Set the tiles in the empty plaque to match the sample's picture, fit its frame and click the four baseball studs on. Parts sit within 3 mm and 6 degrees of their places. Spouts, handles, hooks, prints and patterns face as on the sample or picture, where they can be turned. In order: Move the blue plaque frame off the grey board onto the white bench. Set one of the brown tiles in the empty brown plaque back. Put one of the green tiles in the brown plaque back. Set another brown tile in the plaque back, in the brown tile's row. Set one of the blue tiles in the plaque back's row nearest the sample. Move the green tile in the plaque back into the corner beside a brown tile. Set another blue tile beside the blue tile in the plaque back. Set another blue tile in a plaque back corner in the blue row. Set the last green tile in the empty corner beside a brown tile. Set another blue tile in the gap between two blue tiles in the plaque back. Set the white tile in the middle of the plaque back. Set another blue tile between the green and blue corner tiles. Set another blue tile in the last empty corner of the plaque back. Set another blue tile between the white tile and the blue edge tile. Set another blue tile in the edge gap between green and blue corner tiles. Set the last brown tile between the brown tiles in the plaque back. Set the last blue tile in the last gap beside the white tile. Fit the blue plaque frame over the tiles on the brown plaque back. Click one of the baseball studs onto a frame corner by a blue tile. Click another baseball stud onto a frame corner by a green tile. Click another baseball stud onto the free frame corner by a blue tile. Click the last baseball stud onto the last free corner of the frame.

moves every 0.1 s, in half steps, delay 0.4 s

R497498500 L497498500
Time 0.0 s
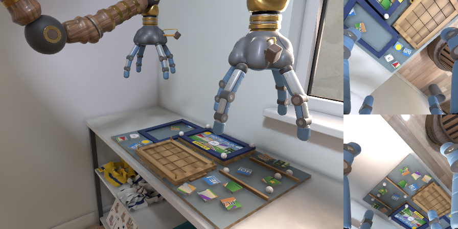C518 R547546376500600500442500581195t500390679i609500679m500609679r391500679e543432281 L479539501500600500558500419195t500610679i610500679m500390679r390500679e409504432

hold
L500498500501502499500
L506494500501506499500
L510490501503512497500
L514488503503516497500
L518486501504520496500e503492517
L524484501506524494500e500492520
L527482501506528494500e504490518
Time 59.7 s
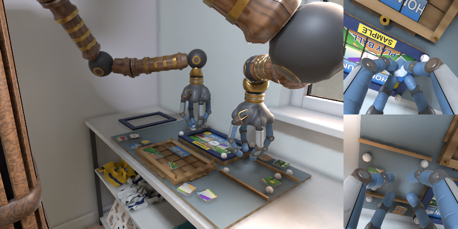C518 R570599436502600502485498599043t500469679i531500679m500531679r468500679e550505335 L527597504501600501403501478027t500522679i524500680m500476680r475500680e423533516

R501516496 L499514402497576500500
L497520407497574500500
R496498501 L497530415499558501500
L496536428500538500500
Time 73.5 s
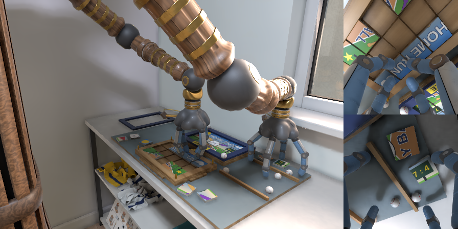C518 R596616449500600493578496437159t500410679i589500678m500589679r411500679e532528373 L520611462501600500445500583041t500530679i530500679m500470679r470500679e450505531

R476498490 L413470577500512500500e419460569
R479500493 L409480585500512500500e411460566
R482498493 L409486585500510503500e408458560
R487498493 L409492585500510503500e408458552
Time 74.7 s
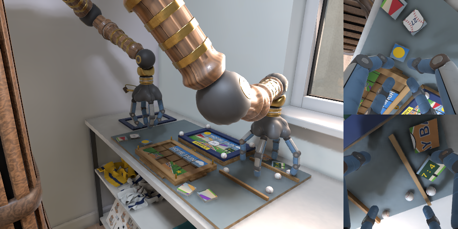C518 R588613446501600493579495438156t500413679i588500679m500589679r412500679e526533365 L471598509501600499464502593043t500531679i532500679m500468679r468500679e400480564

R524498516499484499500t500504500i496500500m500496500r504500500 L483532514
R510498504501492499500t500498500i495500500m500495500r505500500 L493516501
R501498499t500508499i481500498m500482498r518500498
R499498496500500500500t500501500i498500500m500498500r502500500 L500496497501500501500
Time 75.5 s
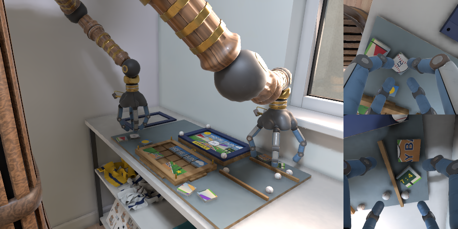C518 R598610454504599489592492462117t500427679i565500678m500564678r436500678e537524375 L455609524501600499470501595043t500531679i532500679m500468679r468500679e382476566

L501498496
R500500494
hold
L500498497
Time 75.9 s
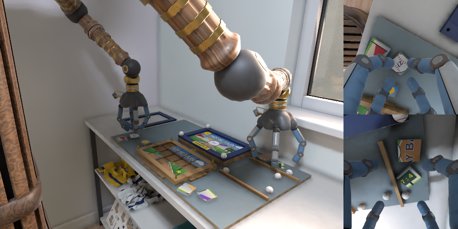C518 R598610454504599489592492462121t500429679i570500679m500570679r430500679e537524375 L455610524500600499470501595043t500531679i532500679m500468679r468500679e383476566

hold
hold
R500506497499496499500 L499516496500498500500
R501514496497494497500 L499532496
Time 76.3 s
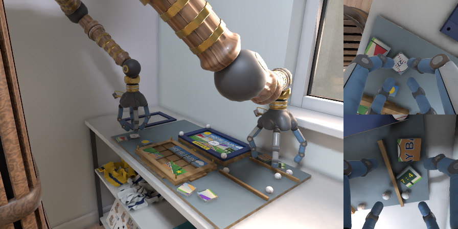C518 R598610453504599489592492462124t500428679i572500679m500572679r428500679e537524375 L455609524500600499470501595043t500531679i532500679m500468679r468500679e383476566

R503516494497494497500 L499532499501498499500e500532489
R504516493497494497500 L499524499t500497500i497500500m500503500r502500500e492530489
R501514496499496499500 L497514497t500491500i492500500m500508500r508500500e494522491
R500510497 Lt500488500i488500500m500512500r512500500
R500506497 L499500499t500494500r511500500
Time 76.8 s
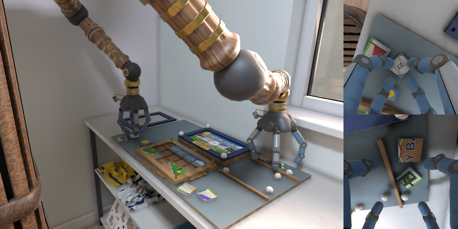C518 R598612453505599488593491465124t500428679i572500679m500572679r428500679e537524376 L455614523500600499469501595043t500531679i532500679m500468679r468500679e383479565

Lt500502499i500500499m500507499r506500499
R497500497 Lt500495497i493500496m500508496r507500496
R494500494 Lt500487493i481499489m500518489r518499489
R490500490r499500500 Lt500479490i471499484m499528483r528499483
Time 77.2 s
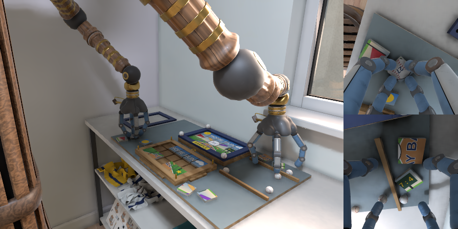C518 R599615453506599487594490467124t500428679i572500679m500572679r428500679e537523377 L455616523501600499468501595027t500522679i525500680m500475680r475500680e381483563

R489500489e500502489 Lt500476486i465500478m499534477r534499478
R489500486 L499502499
R489500483
R487500484
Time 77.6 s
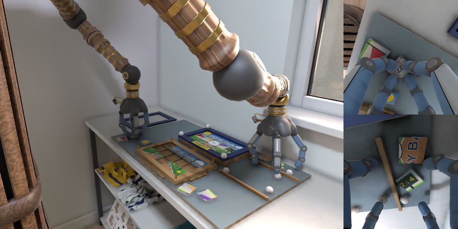C518 R598615452507599487594489467124t500428679i572500679m500572679r429500679e536524377 L455616523501600499469501595027t500522679i525500679m501476680r476501680e381483563

R490498487
R494500491
R496498493
R497488494
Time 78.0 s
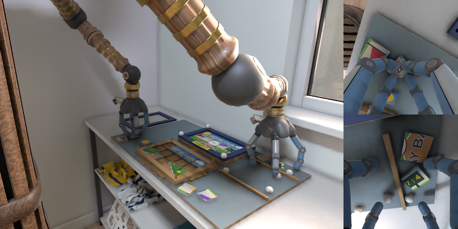C518 R596616449507599487594489467124t500428679i573500679m500572679r427500679e535526373 L455616523501600499468501595027t500522679i525500679m501476680r476500680e382483563

R497476497t500503500i497500500m500497500r503500500
R499470499t500508500i491500500m500492500r508500500
R499470499t500512500i488500500m500488500r512500500
R500476497t500503500i495500500m500495500r505500500
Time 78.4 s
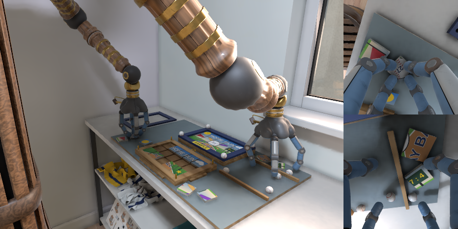C518 R595615448507599487594489467124t500428679i573500679m500572679r427500679e534527371 L455616523501600499468501595027t500522679i525500679m501476680r476500680e382483563

R500482497t500511498i484500497m500484497r516500497
R500490497t500503500i497500500m500497500r503500500
Rt500507499i491500499m500490498r509500499
Rt500498501i504500501m500504501r497500501
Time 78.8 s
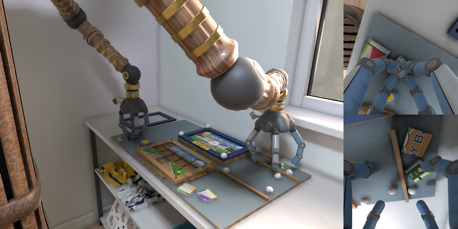C518 R595609448507599487594489467107t500437679i564500679m500563679r436500679e534527369 L455616523501600499468501595027t500522679i525500679m501476680r476500680e382483563

Ri503500501
R497496497t500501501i499500501m500499501r501500501 L499500499
R486488489500496500500t500508501i491500501m500491501r508500501 L500490497
R476480482501490501500t500512500i488500500m500488500r511500500e494506475 L503474494
R472474480501470504500t500513500i488500500m500488500r512500500e499502467 L511456483500498500500
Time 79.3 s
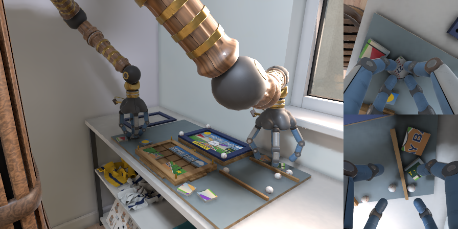C518 R595608448506599487594489467092t500443678i556500678m500555678r444500678e535527369 L455616523501600499468501595027t500522679i525500679m501476680r476500680e382483563

R476474482500448506500t500513500i487500500m500487500r512500500e506496466 L521444468500496500500
R484480487501432507500t500513500i488500500m500488500r512500500e514488469 L538442445500492500500
R492486494503424508500t500513500i488500500m500488500r512500500e521480473 L558446428501488501500
R499492499501420507500t500506500i494500500m500494500r511500500e527474479 L568458415501486501500
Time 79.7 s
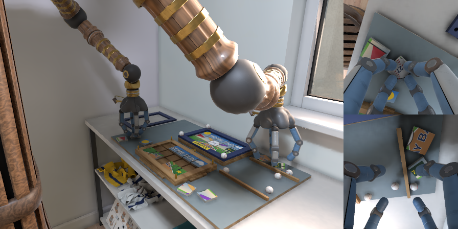C518 R592605446507599488595490470083t500448679i551500679m500551679r448500679e533528365 L456614523501600499469501595027t500522679i525500679m501476680r476500680e382482564

R506496503501420507500t500505500i494500500m500494500r505500500e530470485 L570470411500486500500
R511500509503420506500t500503499i497500499m500497499r502500499 L570480411500488500500
R516504513503420503500t500507497i491500496m500491496r507500496 L570490411500488500500
R520510517501422501500t500502499i498500499m500498499r502500499e534464509 L570498408500488500500
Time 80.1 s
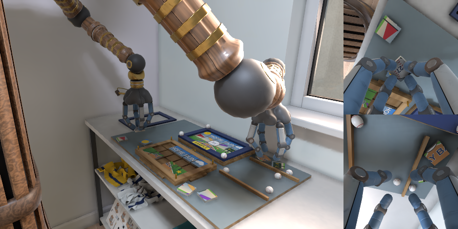C518 R588601444507599492598494519053t500464679i537500679m500537679r462500679e535526356 L464602512501600500463501593027t500522679i525500679m501476680r476500680e388482564

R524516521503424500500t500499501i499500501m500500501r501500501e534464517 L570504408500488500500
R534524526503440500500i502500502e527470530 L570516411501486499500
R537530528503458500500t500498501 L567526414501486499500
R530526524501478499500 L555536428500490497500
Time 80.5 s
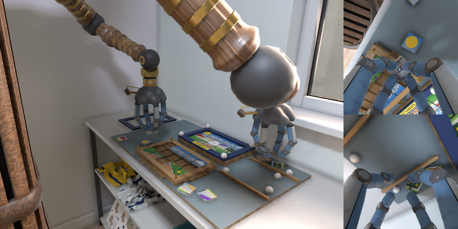C518 R591601446507600498568497573040t500470678i531500678m500531678r468500678e541520353 L480597493500600500453500588027t500522679i525500679m501476680r476500680e407492558

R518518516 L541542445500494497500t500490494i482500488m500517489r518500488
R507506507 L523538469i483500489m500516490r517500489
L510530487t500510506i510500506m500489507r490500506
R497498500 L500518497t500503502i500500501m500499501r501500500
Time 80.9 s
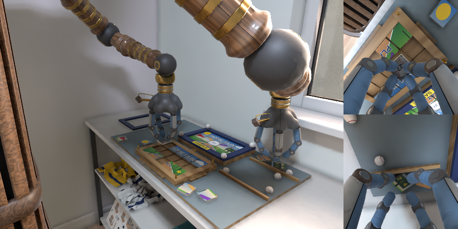C518 R598607452507600502528496596041t500470679i531500679m500531679r469500679e547514359 L496601473499600500444499583000t500510672i511500672m500490672r489500672e427504545

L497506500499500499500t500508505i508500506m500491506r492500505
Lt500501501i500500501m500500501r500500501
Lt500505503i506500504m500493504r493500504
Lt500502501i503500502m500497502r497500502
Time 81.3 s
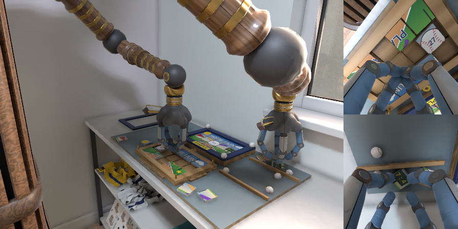C518 R601610454507600503525496597042t500469679i531500679m500531679r469500679e548513363 L503609465499600501442499581001t500511674i511500673m500490673r488500673e434511537

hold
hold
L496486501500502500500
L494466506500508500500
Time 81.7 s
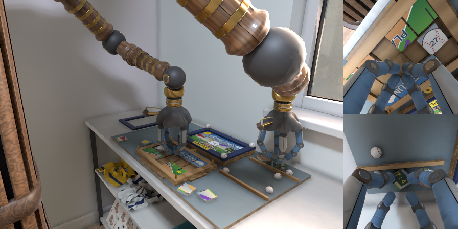C518 R601610454507600503526495597042t500469679i531500679m500531679r469500679e548513363 L503610465500600500442500581013t500517678i516500677m500484677r484500677e433511537

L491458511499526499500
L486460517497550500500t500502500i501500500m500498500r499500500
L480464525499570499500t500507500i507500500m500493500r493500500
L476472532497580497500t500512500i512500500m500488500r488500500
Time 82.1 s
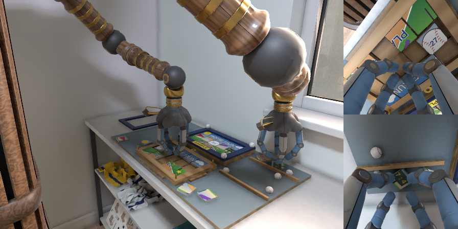C518 R601610454507600503526495597042t500469679i531500679m500531679r469500679e548513363 L503609465500600500443500582018t500519678i519500679m500481679r481500679e433511537

L473480535496582499500m500490500e504422544
L472488537496584499500e506422540
L473498538497586497500e504428533
L473508535497584494500e504436524
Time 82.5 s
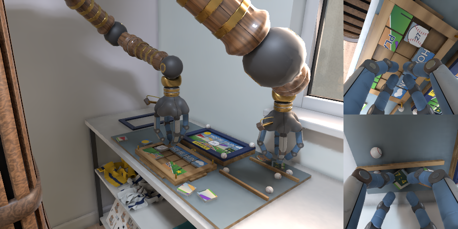C518 R601610454507600503526495597042t500469679i531500679m500531679r469500679e548513363 L500600469501600499475501597022t500521678i520500679m500479679r480500678e434500545

L477516531497576494500e506448517
L479522527499566496500
L486526520499544499500
L490528510500518500500
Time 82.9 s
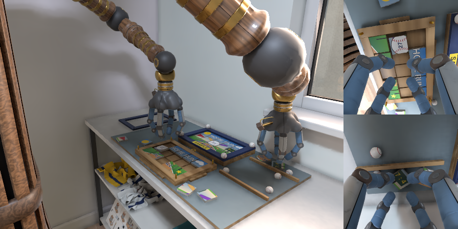C518 R601610454507600503526495597042t500469679i531500679m500531679r469500679e548513363 L494598477501600496539503592041t500531678i531500679m500470679r469500679e435483553

L494522503
L497508500
hold
hold
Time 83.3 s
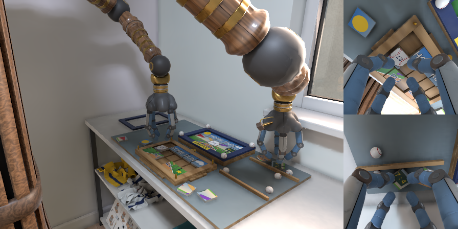C518 R601610454507600503526495597042t500469679i531500679m500531679r469500679e547513363 L490603483502600493578503563042t500531678i531500679m500470679r469500679e436475556

hold
hold
hold
L497500500
hold
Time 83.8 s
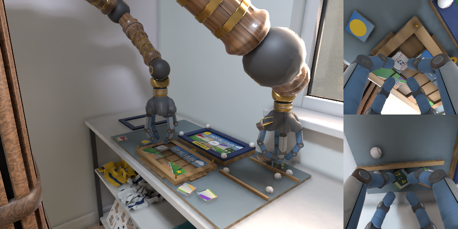C518 R601610454507600503526495597042t500469679i531500679m500531679r469500679e547513363 L490606483502600494579502562042t500531678i531500679m500470679r469500679e436476555

hold
L497516500499500499500
L497532500499502499500
L499532499
L499522499t500498500i497500500m500502500r502500500
L497514500t500493500i491500500m500508500r508500500
Lt500489500i488500500m500512500r511500500
L499500499t500496500i498500499m500502499r503500499
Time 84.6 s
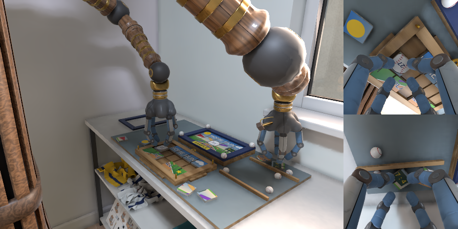C518 R601610454507600503526495597042t500469679i531500679m500531679r469500679e547513363 L490610483502600493579503561042t500531678i531500679m500470679r469500679e435479555

Lt500495498i490500495m500509496r509500496
Li489499494m500509495r508500496
Lt500496497i488499494m500510495r509500495
Lt500495497i487499494m500511495r511499495
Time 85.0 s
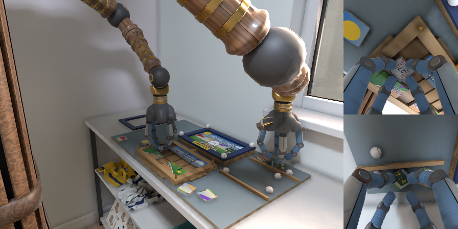C518 R601610454507600503526495597042t500469679i531500679m500531679r469500679e547513363 L490613483502600493579502561031t500525679i526500680m500475679r474500679e436481554

Lt500494497i485499493m500512494r512499494
Li484499492m500514493r513499494
Lt500493496i483499491m500515492r514499493
L499498499t500492496i482499491m500516492r515499493
L499488499t500491495i481499490m500517491r516499492
L499476499500496500500t500490495i480499489m500518490r518499491
L501464496500482500500i478499488m500519489r519499490
L503456492501462501500t500489494i477499488m500520489r520499490
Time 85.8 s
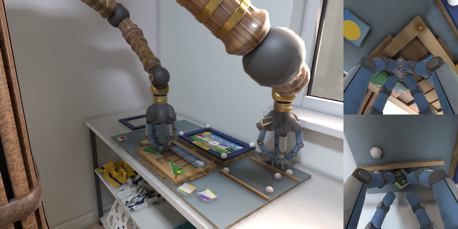C518 R601610454507600503526495597042t500469679i531500679m500531679r469500679e547513363 L490613483502600493579503561027t500523678i526501679m500476679r476501678e436481554

L504458487501438504500t500488493i476499487m500522488r521499488
L506466486500422506500
L509474486500414506500t500486492i474499485m500524486r523499487
L510478484500412506500i473499485m500525486r524499486
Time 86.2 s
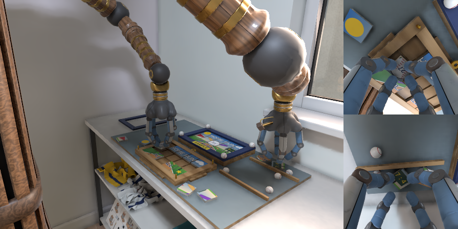C518 R601610454507600503526495597042t500469679i531500679m500531679r469500679e547513363 L490609483503600493575502566027t500523678i526501679m500476679r476501678e434480555

L510482482500412506500t500485492i472499484m500526485r525499486e479554482
L510486482501414504500t500484491i471499483m500527484r526499485e485554476
L510490479501414504500t500483490i470499482m500528483r527499484e483560472
L510492479501412504500i469499481m500529482r528499483
